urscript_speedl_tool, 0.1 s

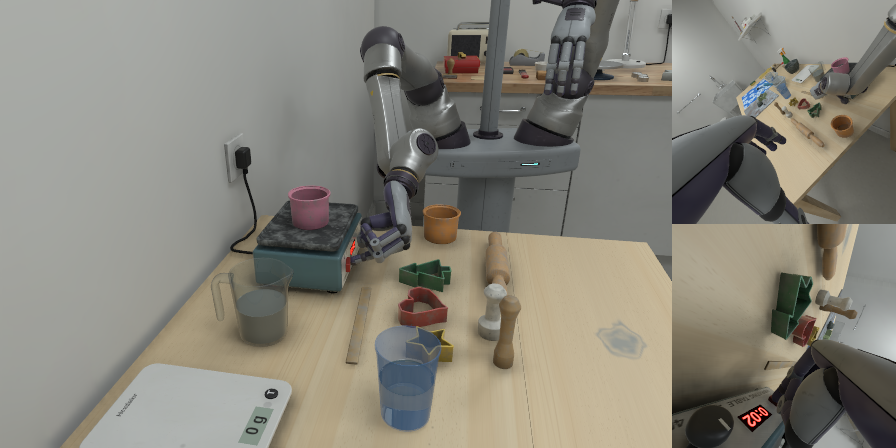R 24 458 862, -84 43 -34, 48 28 -83, 0, tips 23 48 88, 22 52 137, 6 37 99, -11 31 88. L 450 212 1140, 0 100 0, 41 0 91, 106, tips 17 12 136, 28 -115 137, 6 -116 138, -18 -116 134. Camera 514, -1 42 91, 100 2 0

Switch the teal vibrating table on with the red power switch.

speedl(in_tool([0.000, 0.000, 0.000, 0.00, 0.00, 0.00]), a=5) # right
rq_move(255) # right
set_thumb([0.000, 0.000, 0.000]) # right
set_index([0.000, 0.000, 0.000]) # right
set_middle([0.000, 0.000, 0.000]) # right
set_ring([0.000, 0.000, 0.000]) # right
speedl(in_tool([0.000, 0.000, 0.000, 0.00, 0.00, 0.00]), a=5) # left
rq_move(0) # left
set_thumb([0.000, 0.000, 0.000]) # left
set_index([0.000, 0.000, 0.000]) # left
set_middle([0.000, 0.000, 0.000]) # left
set_ring([0.000, 0.000, 0.000]) # left
